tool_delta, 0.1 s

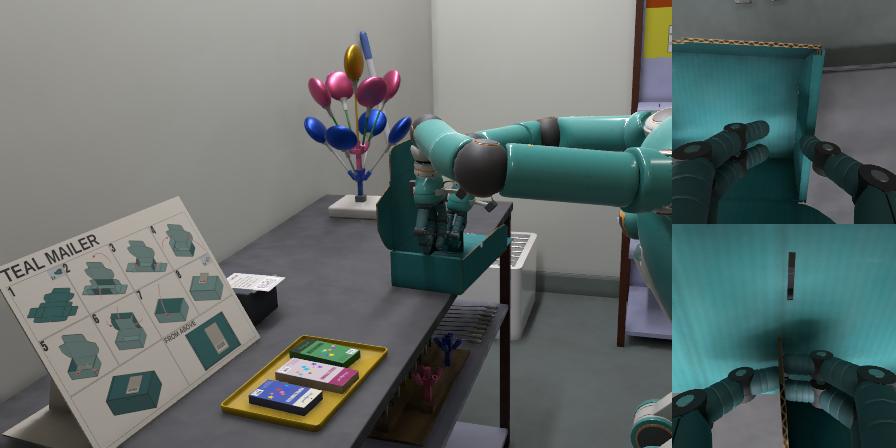R 242 571 1735, -19 98 3, -41 -5 -91, 0, tips 0 -9 129, 12 5 130, -12 5 130. L 167 499 1534, -1 100 0, -48 0 -88, 25, tips 0 21 145, 12 -21 147, -12 -21 147. Base. Camera 593, -2 28 96, 100 6 0

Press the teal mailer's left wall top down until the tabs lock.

R500500502500501500500t500517489i500484487m500484488 L499499517501501500501t500501501i500500500m500500500 B500500500
